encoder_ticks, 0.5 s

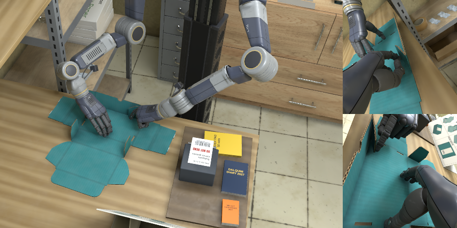R joints -6 27 27 57 27 -86 -100, 497 -157 865, 2 2 -100, 19 98 3, 96, tips 15 -12 122, 21 105 124, 4 106 125, -12 107 121, -28 104 102. L joints 26 66 -130 73 -45 13 111, 411 2 863, -4 -10 -99, -23 97 -9, 0, tips 33 -78 94, 29 -110 122, 5 -40 64, -10 -37 59, -22 -37 55. Torso joints 748. Base. Camera 1413 524 2174, -62 -26 -74, -45 89 6
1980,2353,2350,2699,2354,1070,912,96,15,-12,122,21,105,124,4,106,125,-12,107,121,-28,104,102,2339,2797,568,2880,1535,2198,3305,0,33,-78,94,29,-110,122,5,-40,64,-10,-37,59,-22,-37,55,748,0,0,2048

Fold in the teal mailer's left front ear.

1981,2354,2346,2675,2340,1084,911,87,15,-7,123,21,105,124,4,98,128,-12,107,121,-28,104,102,2365,2790,579,2874,1553,2216,3311,0,33,-78,94,29,-110,121,5,-40,64,-10,-37,59,-22,-37,55,747,0,0,2048
